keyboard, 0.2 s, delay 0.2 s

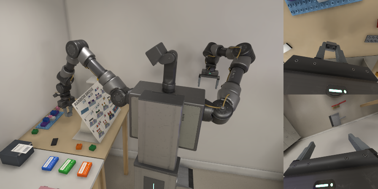R 488 585 1316, 0 100 0, -95 0 30, 110. L -510 760 1197, 0 100 0, 52 0 85, 31. Base. Camera 833, 1 45 89, 100 -1 0

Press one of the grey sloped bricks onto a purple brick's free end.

L> a16 r3 w11 q13 x30
